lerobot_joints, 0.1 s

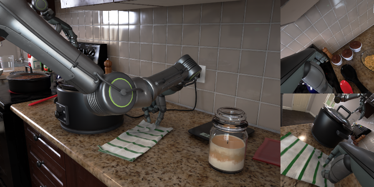R joints 39 17 62 59 -101 -87, 676 -227 59, 0 6 -100, -14 99 6, 11, tips 18 35 148, 18 76 149, 8 52 88, -12 48 79, -26 46 71. L joints 34 52 99 48 -91 16, 688 496 307, 0 0 -100, -100 0 0, 114, tips 18 13 147, 25 -124 148, 5 -124 149, -15 -125 145, -33 -123 122. Torso joints 928. Camera 37 -846 403, 66 71 -26, 73 -68 0
{"right_j1.pos": 39.1, "right_j2.pos": 17.4, "right_j3.pos": 62.1, "right_j4.pos": 58.8, "right_j5.pos": -100.8, "right_j6.pos": -87.1, "right_grip.pos": 10, "right_thumb_x.pos": 18.1, "right_thumb_y.pos": 34.7, "right_thumb_z.pos": 148.1, "right_index_x.pos": 18.0, "right_index_y.pos": 76.1, "right_index_z.pos": 149.4, "right_middle_x.pos": 7.6, "right_middle_y.pos": 51.6, "right_middle_z.pos": 88.2, "right_ring_x.pos": -11.6, "right_ring_y.pos": 48.0, "right_ring_z.pos": 78.6, "right_little_x.pos": -25.6, "right_little_y.pos": 46.5, "right_little_z.pos": 71.0, "left_j1.pos": 33.6, "left_j2.pos": 51.8, "left_j3.pos": 98.5, "left_j4.pos": 48.1, "left_j5.pos": -91.0, "left_j6.pos": 15.8, "left_grip.pos": 100, "left_thumb_x.pos": 17.9, "left_thumb_y.pos": 12.6, "left_thumb_z.pos": 147.0, "left_index_x.pos": 25.1, "left_index_y.pos": -124.1, "left_index_z.pos": 148.4, "left_middle_x.pos": 4.8, "left_middle_y.pos": -124.5, "left_middle_z.pos": 149.1, "left_ring_x.pos": -14.9, "left_ring_y.pos": -125.3, "left_ring_z.pos": 144.7, "left_little_x.pos": -33.4, "left_little_y.pos": -123.0, "left_little_z.pos": 122.4, "t1.pos": 927.8}

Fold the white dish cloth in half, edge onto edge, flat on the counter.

{"right_j1.pos": 39.2, "right_j2.pos": 17.6, "right_j3.pos": 61.6, "right_j4.pos": 59.9, "right_j5.pos": -100.4, "right_j6.pos": -89.5, "right_grip.pos": 10, "right_thumb_x.pos": 18.0, "right_thumb_y.pos": 34.5, "right_thumb_z.pos": 148.0, "right_index_x.pos": 17.3, "right_index_y.pos": 76.4, "right_index_z.pos": 149.4, "right_middle_x.pos": 7.5, "right_middle_y.pos": 52.0, "right_middle_z.pos": 88.3, "right_ring_x.pos": -12.0, "right_ring_y.pos": 48.1, "right_ring_z.pos": 78.7, "right_little_x.pos": -25.0, "right_little_y.pos": 46.6, "right_little_z.pos": 70.6, "left_j1.pos": 33.6, "left_j2.pos": 51.8, "left_j3.pos": 98.5, "left_j4.pos": 48.1, "left_j5.pos": -91.0, "left_j6.pos": 15.8, "left_grip.pos": 100, "left_thumb_x.pos": 17.9, "left_thumb_y.pos": 12.6, "left_thumb_z.pos": 147.0, "left_index_x.pos": 25.1, "left_index_y.pos": -124.1, "left_index_z.pos": 148.4, "left_middle_x.pos": 4.8, "left_middle_y.pos": -124.5, "left_middle_z.pos": 149.1, "left_ring_x.pos": -14.9, "left_ring_y.pos": -125.3, "left_ring_z.pos": 144.7, "left_little_x.pos": -33.4, "left_little_y.pos": -123.0, "left_little_z.pos": 122.4, "t1.pos": 927.8}
